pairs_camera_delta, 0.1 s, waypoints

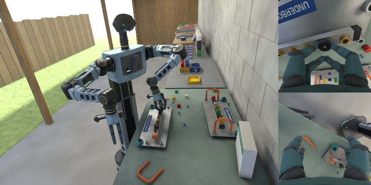R -122 218 931, 13 89 43, -26 -38 89, 112, tips 18 -65 131, 19 65 131, -19 65 131, -19 -65 131. L 174 120 1294, 38 89 25, 50 -43 75, 23, tips 19 20 130, 19 -20 131, -19 -5 126, -19 6 126. Base. Camera 1607, -12 -90 -43

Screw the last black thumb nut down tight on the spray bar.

R: position x=+0 y=+0 z=+0 rotation rx=-0.2 ry=-0.4 rz=+0.0 thumb thumb_x=+0 thumb_y=+1 thumb_z=+0 index index_x=+0 index_y=-1 index_z=+0 middle middle_x=+0 middle_y=+0 middle_z=+0 ring ring_x=+0 ring_y=+0 ring_z=+0 | L: position x=-4 y=+2 z=-3 rotation rx=+2.5 ry=+17.4 rz=+8.2 grip=-15 thumb thumb_x=+0 thumb_y=-9 thumb_z=-3 index index_x=+0 index_y=+17 index_z=-7 middle middle_x=+0 middle_y=+7 middle_z=-4 ring ring_x=+0 ring_y=-7 ring_z=-4 | base forward=+0 left=-1 turn_left=+0.0
